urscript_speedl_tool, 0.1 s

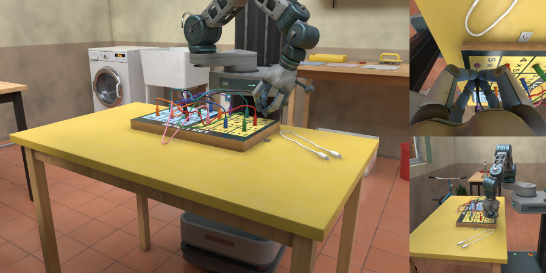R 199 274 1149, -36 90 24, -92 -31 -24, 11, tips 0 -14 155, 12 0 155, 0 16 156, -17 0 156. Base. Camera 349, 0 31 95, 100 1 0

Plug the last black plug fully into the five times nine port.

speedl(in_tool([-0.001, 0.001, 0.028, 0.00, 0.00, 0.00]), a=5)
rq_move(255)
set_thumb([0.000, 0.000, 0.000])
set_index([0.000, 0.000, 0.000])
set_middle([0.000, 0.000, 0.000])
set_ring([0.000, 0.000, 0.000])
set_base([0.000, 0.000, 0.00])
